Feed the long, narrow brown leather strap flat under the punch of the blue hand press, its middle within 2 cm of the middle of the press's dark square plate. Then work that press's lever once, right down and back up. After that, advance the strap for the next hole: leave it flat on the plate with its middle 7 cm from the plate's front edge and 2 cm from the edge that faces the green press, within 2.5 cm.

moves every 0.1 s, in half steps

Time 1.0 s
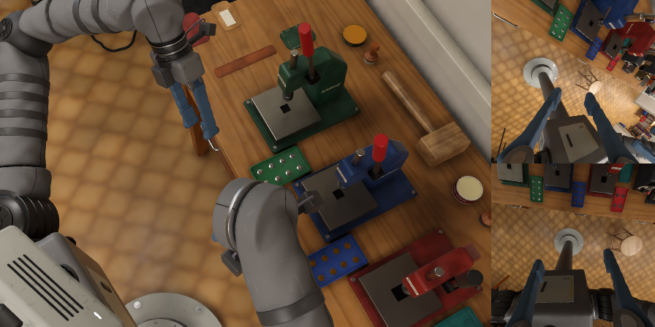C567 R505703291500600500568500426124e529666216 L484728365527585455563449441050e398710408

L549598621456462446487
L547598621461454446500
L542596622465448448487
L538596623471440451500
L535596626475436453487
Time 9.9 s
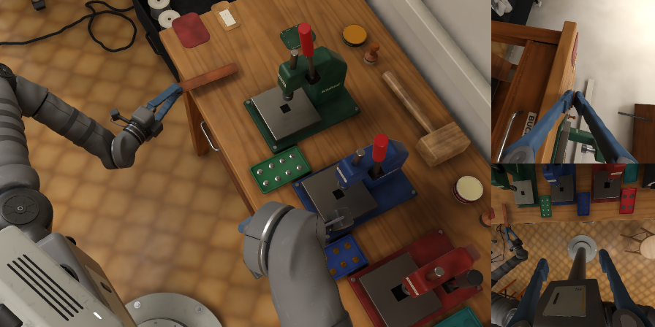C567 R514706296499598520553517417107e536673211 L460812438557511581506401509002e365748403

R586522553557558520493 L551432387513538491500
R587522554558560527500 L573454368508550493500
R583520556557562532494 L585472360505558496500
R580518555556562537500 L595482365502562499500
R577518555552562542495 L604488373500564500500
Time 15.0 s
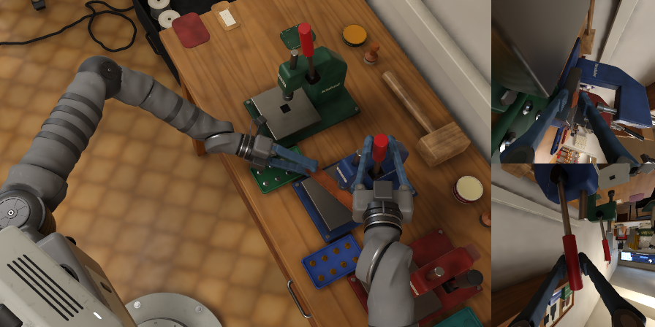C567 R569723354515524596402519510021e559730211 L550812375594521473520402494022e425747406

R471508485510500481500
R452516475517500467500
R438524469521500458500
R438528469521498458500
R445528473518498463500
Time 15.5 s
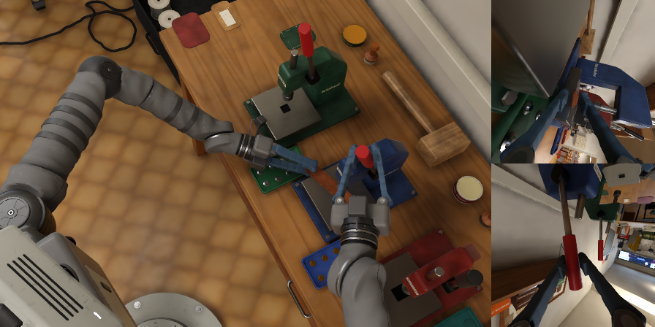C567 R561726350520511597408538514021e558740207 L550812375594521473520402494022e425747406

R452528478514496470500
R455526481513496473500e479610497
R456528483512496474500e462660514
R459530483513498473500e440700528
R459532483515498471500e420704533
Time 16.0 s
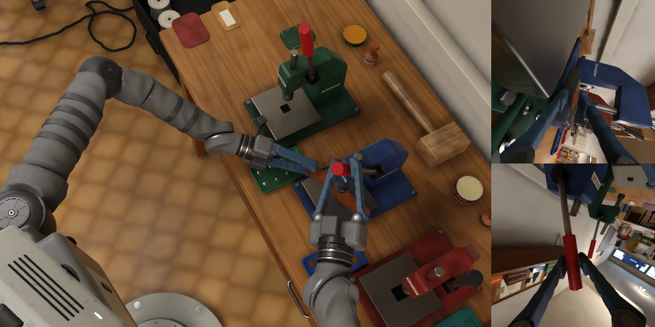C567 R553731346520498598418554518021e553764206 L550812375594521473520402494022e425747406

R457538481518498469500e399698530
R453548480521498463500e386680514
R452558478521500458500e384652495
R452564478523500456500e389620479
R455570481522500455500e403590468
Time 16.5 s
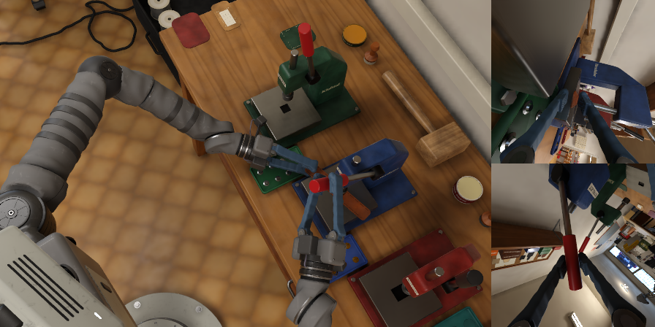C567 R545740342517479596435571527021e533797209 L550812375594521473520402494022e425747406

R457574481522498455500e419564459
R463578485522498455500
R467582486522500455500
R472578490521500458500e491498463
R478574493517500462500e508488472
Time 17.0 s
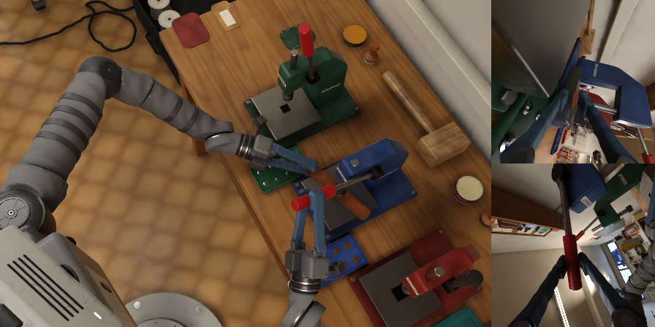C567 R538753339507460591459582539021e522806201 L550812375594521473520402494022e425747406

R485556495510500472500e516484481
R490536498
R492522499499500493500
hold
hold
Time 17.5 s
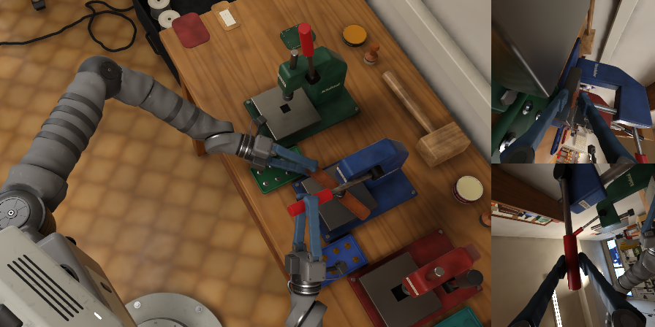C567 R537758339502454589470584544021e524803200 L550812375594521473520402494022e425747406

hold
R498500501489500512500
R504478505484500524500
R509456508477500538500
R515440511475498545500e464538550
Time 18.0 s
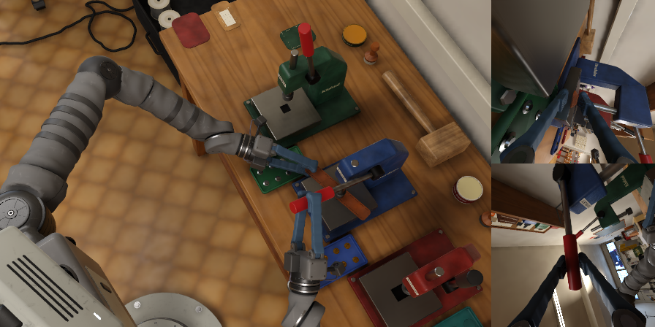C567 R538753339508461592460583538021e522805201 L550812375594521473520402494022e425747406

R520436514475498548500e465540573
R524436516477498547500
R531438518478498548500
R535438520478500548500
R541440523478500548500
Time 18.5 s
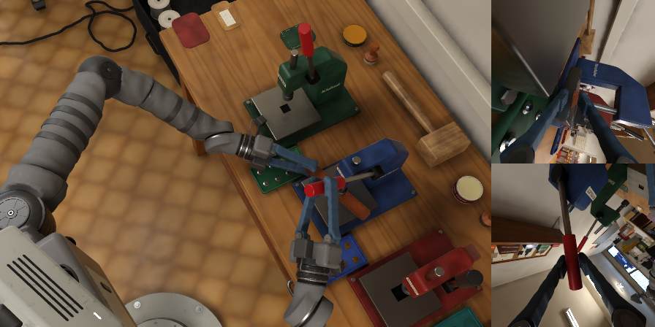C567 R545740342517481597434571525021e520809217 L550812375594521473520402494022e425747406

R544442526477500547500
R548446528477500547500e579426569
R552450529477500547500e584414560
R556454531477500547500
R560458533477500547500
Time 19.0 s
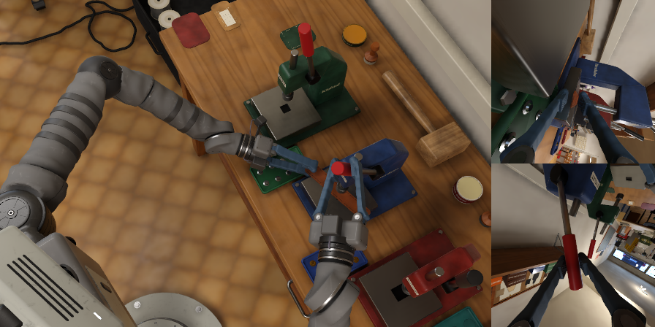C567 R555729347519502598414549516020e535795231 L550812375594521473520402494022e425747406

R563464533477500547500
R564468534477500547500
R560476533479502542500
R553482528480502535534
R535490520488502523500
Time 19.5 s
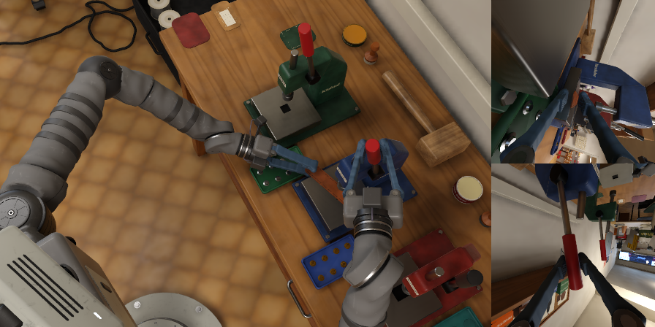C567 R567723353516521596404524510020e546777240 L550812375594521473520402494022e425747406

hold
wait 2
R501500502500500500500
hold
R500500500
hold
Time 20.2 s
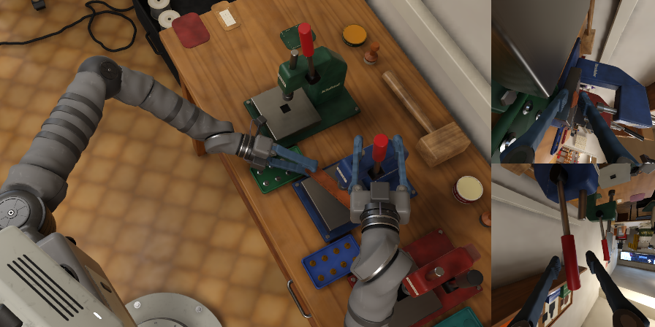C567 R568723354515523596403521510055e547774242 L550812375594521473520402494022e425747406

hold
L500500500500500500478
hold
hold
hold
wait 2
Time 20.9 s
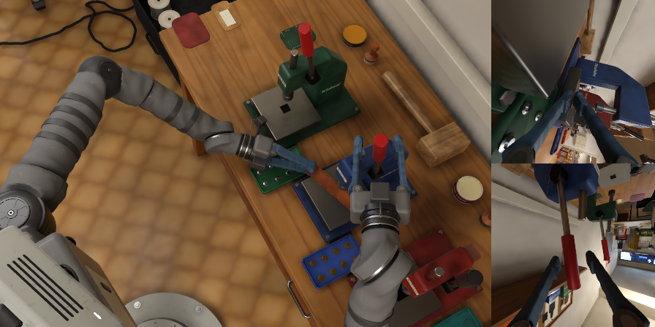C567 R568723354515523596403521510055e547774242 L550812375594520473520402494002e425747406

R498498489 L497502505
R492492470 L490502516
R487486445e508502467 L484502530
R483482425e509502452 L477502544
R481482414e511502443 L475502545
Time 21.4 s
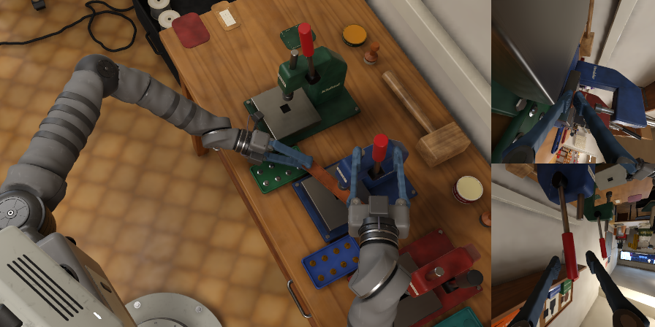C567 R566721346516523596403521511055e548775237 L548812380594520473519402495002e423746406

R479480412e511500440 L477502541
R482482421e509498447 L484502530
R486486435 L490502519
R489490454 L495502510501500502518
hold
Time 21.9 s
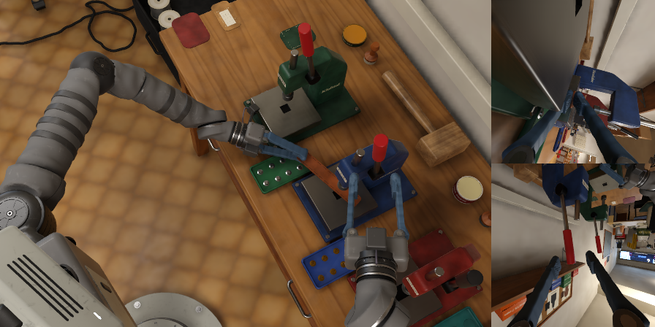C567 R563718332515523596403521511055e550775227 L546812384594520473519402494002e421744407

hold
hold
hold
hold
hold
L500498500
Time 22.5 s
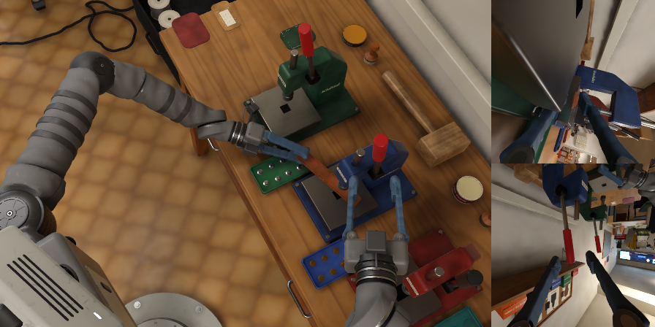C567 R562718331515523596403521510055e550775226 L545812385594521473520402494024e421744407

hold
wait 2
L474496504e471502506
L447490506500500500512e437504512
L417476505e404494514
L399462500500500500528
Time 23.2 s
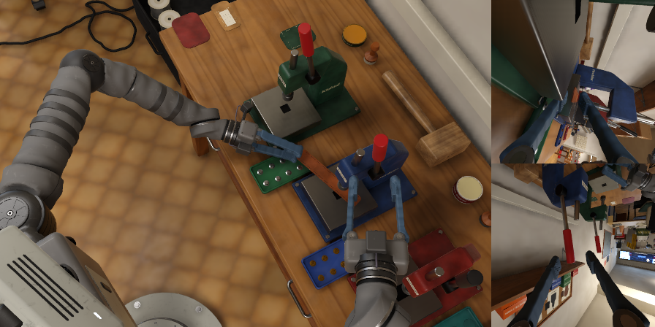C567 R562718331515523596403521510055e550775226 L539811386594521473520402494024e413744409

L397450491
L402444487499502498531
L419448486
L437458488
L461474492
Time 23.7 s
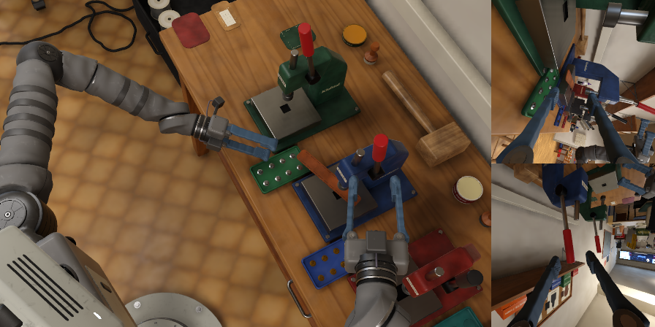C567 R562718331515523596403521510055e550775226 L521801384594521473520402494060e393739410

L479486494
hold
L499498498500500500500
hold
hold
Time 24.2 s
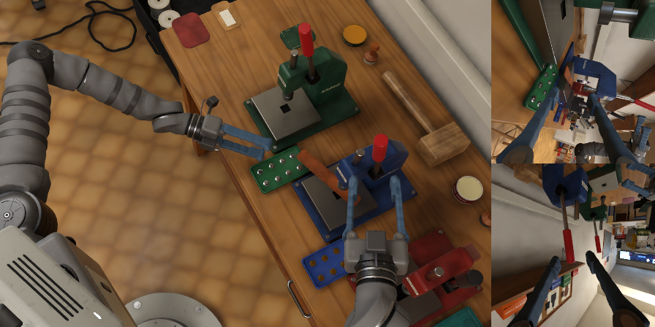C567 R562718331515523596403521510055e550775226 L519799384594521473520402494060e390738410

L500500500
hold
hold
hold
hold
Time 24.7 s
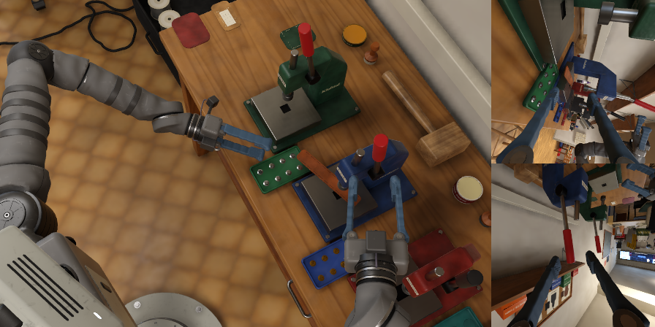C567 R562718331515523596403521510055e550775226 L519799384594521473520402494060e390738410

done
